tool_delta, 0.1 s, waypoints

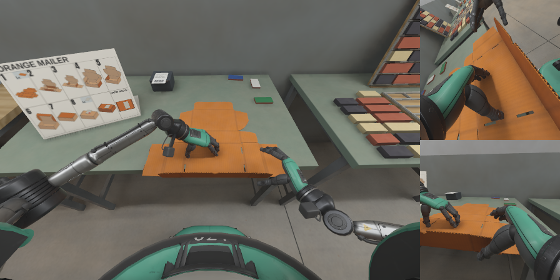R 179 437 224, -61 65 45, 20 -43 88, 96, tips 13 -11 123, 21 105 124, 4 106 126, -13 107 122, -28 104 102. L -32 486 303, 2 100 1, -99 2 -11, 96, tips 16 9 123, 21 -106 124, 5 -106 125, -13 -107 122, -28 -104 102. Base. Head 0 48. Camera 1341, 0 79 61, 100 0 0

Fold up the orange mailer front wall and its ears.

R474513502501498501500t501499500i500500500m500500500r500500500l500500500 L502504509496501500490t500499500i500500500m501512503 B500499500 E497498
